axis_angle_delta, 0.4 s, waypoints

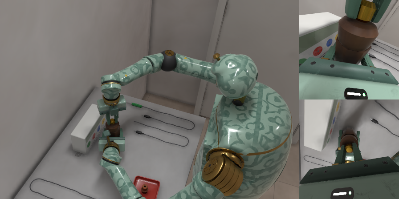R 536 2 171, 0 -1 -100, -79 -61 1, 22. L 542 -17 74, 33 -91 -26, -94 -34 0, 62. Base. Camera 155 862 1199, 18 -70 -69, -95 -31 6

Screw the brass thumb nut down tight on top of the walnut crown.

right position: 0.1 0.0 -0.1; rotation: 0.00 0.00 -1.00 9.7; gripper: 0.0
left position: 0.1 0.0 0.0; rotation: 0.06 -0.21 0.97 0.8; gripper: 5.2
base: 0.0 0.0 0.0
